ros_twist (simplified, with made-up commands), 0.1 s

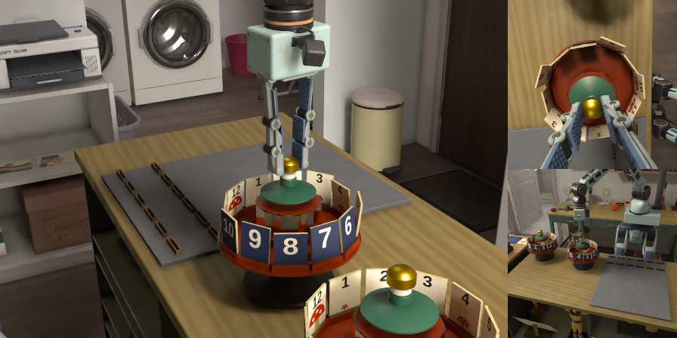R 520 -302 213, 0 1 -100, -99 -17 0, 29. Base. Camera 119 -1088 582, 37 84 -40, 91 -42 -3

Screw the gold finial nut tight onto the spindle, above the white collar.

twist: {linear: {x: -0.001, y: 0.004, z: -0.001}, angular: {x: -0.03, y: 0.00, z: -2.03}}
gripper: {position: 0.020}
cmd_vel: {linear: {x: 0.000, y: 0.000}, angular: {z: 0.00}}
